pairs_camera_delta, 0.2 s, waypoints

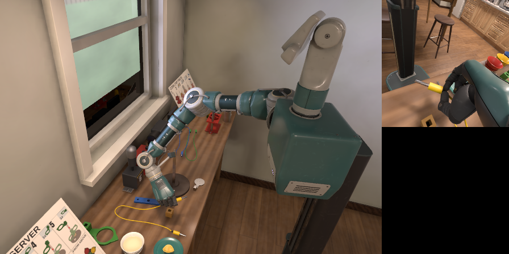R -72 325 1151, 28 78 56, 42 42 -80, 0, tips 18 36 106, 19 53 108, 7 45 64, -10 41 58, -22 41 53. Base. Camera 1006, 6 -85 -52

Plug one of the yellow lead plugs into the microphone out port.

position x=-3 y=-13 z=-2 rotation rx=+2.4 ry=-9.2 rz=-4.6 thumb thumb_x=+0 thumb_y=+4 thumb_z=-2 index index_x=+1 index_y=-4 index_z=-2 middle middle_x=+0 middle_y=+0 middle_z=+0 ring ring_x=+0 ring_y=+0 ring_z=+0 little little_x=+1 little_y=-1 little_z=+1
